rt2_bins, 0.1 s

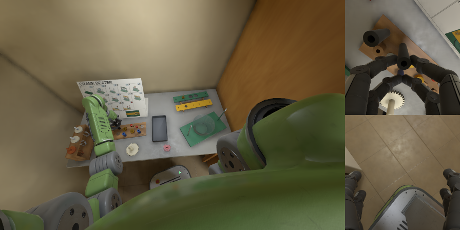R -171 -260 566, -40 -25 -88, -64 76 8, 126, tips 18 -74 147, 18 74 147, -18 74 147, -18 -74 147. L 537 227 947, 0 0 -100, 48 -88 0, 14, tips 19 16 146, 18 -14 146, -18 -6 145, -18 6 146. Base. Head -20 60. Camera 94 -23 1660, 47 -17 -87, -34 -94 0

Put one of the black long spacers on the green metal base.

0 128 128 128 128 128 128 0 128 128 128 128 128 128 128 128 128 128 128 128 128 128 129 128 128 128 255 128 128 128 128 128 128 128 128 128 128 128 128 128 128 128 128 128
